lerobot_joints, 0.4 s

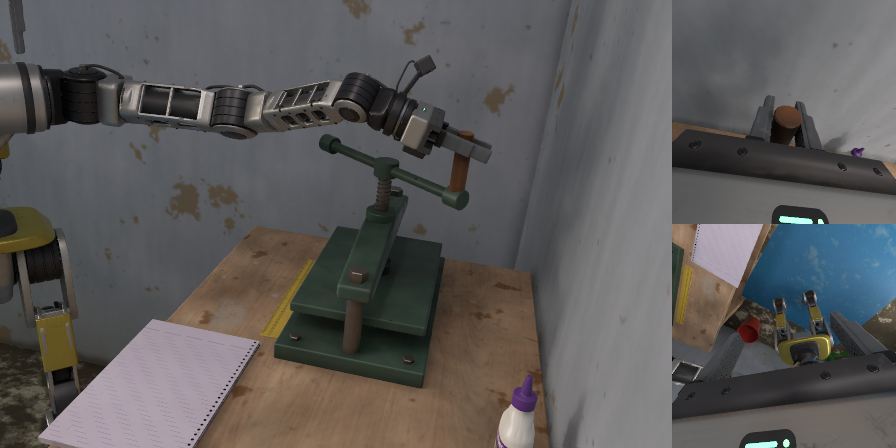R joints 136 2 -82 64 -50 115 -106, 341 29 481, 0 0 -100, 0 -100 0, 110. L joints 86 53 -57 44 21 -47 -136, 645 678 365, 66 70 -28, 72 -69 0, 25. Torso joints 428. Camera 1293 -4 624, -77 50 -40, 52 85 8
{"right_j1.pos": 135.7, "right_j2.pos": 2.0, "right_j3.pos": -82.3, "right_j4.pos": 63.8, "right_j5.pos": -49.5, "right_j6.pos": 114.8, "right_j7.pos": -105.6, "right_grip.pos": 100, "left_j1.pos": 86.5, "left_j2.pos": 53.0, "left_j3.pos": -57.1, "left_j4.pos": 43.6, "left_j5.pos": 21.3, "left_j6.pos": -47.2, "left_j7.pos": -136.1, "left_grip.pos": 22, "t1.pos": 427.6}

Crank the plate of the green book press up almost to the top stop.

{"right_j1.pos": 135.9, "right_j2.pos": 2.2, "right_j3.pos": -82.1, "right_j4.pos": 64.2, "right_j5.pos": -49.3, "right_j6.pos": 114.8, "right_j7.pos": -105.3, "right_grip.pos": 100, "left_j1.pos": 89.6, "left_j2.pos": 56.7, "left_j3.pos": -55.1, "left_j4.pos": 31.1, "left_j5.pos": 26.0, "left_j6.pos": -38.7, "left_j7.pos": -146.8, "left_grip.pos": 13, "t1.pos": 427.5}
